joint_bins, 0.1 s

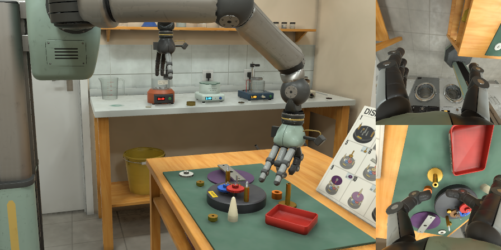R joints 93 28 -125 68 -62 15 -80, 614 -287 947, -5 -3 -100, -84 -53 5, 26, tips 0 -22 129, 23 103 129, 0 21 130, -23 98 133. L joints -20 129 8 116 -59 26 -137, 441 429 1165, 0 0 -100, 0 -100 0, 126, tips 0 76 145, 23 -74 147, 0 -74 147, -23 -74 147. Torso joints 875. Base. Camera 59 -1200 1320, 28 94 -22, 96 -28 1

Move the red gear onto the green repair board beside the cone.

131 138 135 149 122 120 153 53 128 128 128 128 128 128 128 128 128 128 129 127 128 128 128 128 128 128 128 255 128 128 128 128 128 128 128 128 128 128 128 128 128 128 128 128
